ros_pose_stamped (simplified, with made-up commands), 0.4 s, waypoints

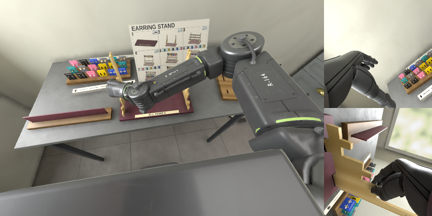R 485 130 909, 87 8 -49, -8 100 3, 0, tips 12 32 103, 19 44 105, 5 44 105, -8 36 47, -17 32 45. L 427 399 1155, 42 0 -91, -91 0 -42, 81, tips 13 10 103, 18 -89 104, 3 -90 105, -11 -90 102, -24 -88 86. Base. Camera 120 -7 1301, 51 -7 -86, -14 -99 0
right_pose: {position: {x: 0.4854, y: 0.1300, z: 0.9091}, orientation: {x: -0.025, y: 0.861, z: 0.032, w: 0.506}}
right_gripper: {position: 0.0000}
right_thumb: {thumb_x: 0.0125, thumb_y: 0.0320, thumb_z: 0.1035}
right_index: {index_x: 0.0189, index_y: 0.0444, index_z: 0.1049}
right_middle: {middle_x: 0.0051, middle_y: 0.0443, middle_z: 0.1048}
right_ring: {ring_x: -0.0080, ring_y: 0.0357, ring_z: 0.0474}
right_little: {little_x: -0.0168, little_y: 0.0320, little_z: 0.0455}
left_pose: {position: {x: 0.4270, y: 0.3994, z: 1.1552}, orientation: {x: -0.690, y: 0.691, z: -0.152, w: 0.154}}
left_gripper: {position: 0.0806}
left_thumb: {thumb_x: 0.0126, thumb_y: 0.0104, thumb_z: 0.1033}
left_index: {index_x: 0.0177, index_y: -0.0891, index_z: 0.1042}
left_middle: {middle_x: 0.0034, middle_y: -0.0896, middle_z: 0.1052}
left_ring: {ring_x: -0.0105, ring_y: -0.0901, ring_z: 0.1021}
left_little: {little_x: -0.0237, little_y: -0.0879, little_z: 0.0857}
base: {forward: 0.0000, left: 0.0000, turn_left: 0.000}

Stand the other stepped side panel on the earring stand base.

right_pose: {position: {x: 0.4854, y: 0.1301, z: 0.9024}, orientation: {x: -0.025, y: 0.861, z: 0.032, w: 0.507}}
right_thumb: {thumb_x: 0.0177, thumb_y: 0.0689, thumb_z: 0.0785}
right_index: {index_x: 0.0151, index_y: 0.0251, index_z: 0.0938}
right_middle: {middle_x: 0.0034, middle_y: 0.0244, middle_z: 0.0915}
right_ring: {ring_x: -0.0082, ring_y: 0.0358, ring_z: 0.0471}
right_little: {little_x: -0.0165, little_y: 0.0325, little_z: 0.0456}
left_pose: {position: {x: 0.4271, y: 0.3993, z: 1.1552}, orientation: {x: -0.690, y: 0.691, z: -0.152, w: 0.155}}
base: {forward: 0.0001, left: 0.0000, turn_left: 0.000}
